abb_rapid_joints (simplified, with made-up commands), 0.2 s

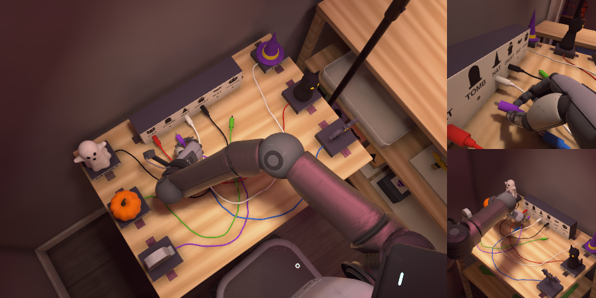R joints 91 -2 49 70 64 87 11, 584 -33 39, 64 -6 -77, -9 -100 0, 2, tips 13 30 105, 13 51 106, 6 38 53, -8 36 47. Torso joints 762. Base. Camera 270 95 1064, 21 -19 -96, -63 -77 1
MoveAbsJ [90.7,-1.6,49.0,70.3,64.3,86.9,11.4], v10, fine, tool0;
g_MoveTo 2.3;
Set_thumb [13.0,29.5,104.5];
Set_index [13.3,50.8,105.6];
Set_middle [5.6,38.0,52.9];
Set_ring [-8.4,36.0,47.3];
Set_torso [762.2];
Set_base [0.0,0.0,0.0];

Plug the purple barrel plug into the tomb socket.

MoveAbsJ [88.8,-3.4,48.8,64.1,64.1,85.1,8.4], v150, fine, tool0;
g_MoveTo 0.0;
Set_thumb [15.5,45.5,99.0];
Set_index [15.8,34.8,100.0];
Set_ring [-8.4,35.9,47.1];
Set_base [0.1,0.1,0.0];
